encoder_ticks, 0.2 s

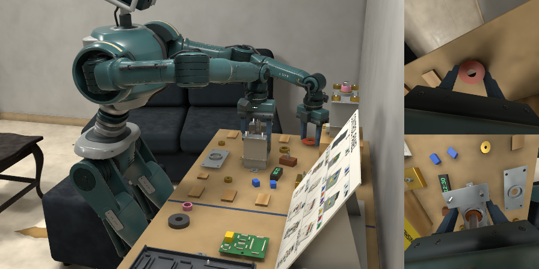R joints 100 19 -107 92 -81 76 -19, 463 -41 105, 1 0 -100, -100 1 -1, 65. L joints 79 18 -89 43 -96 81 -103, 620 197 17, -1 1 -100, 78 -62 -1, 57. Torso joints 379. Base. Camera 686 -1379 649, -27 89 -37, 96 28 -3
3184,2262,835,3094,1124,2914,1834,65,2946,2249,1033,2535,958,2972,876,57,379,0,0,2048

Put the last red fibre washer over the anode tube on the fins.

3185,2262,836,3094,1124,2915,1834,66,2947,2249,1033,2536,959,2973,877,47,379,0,0,2048
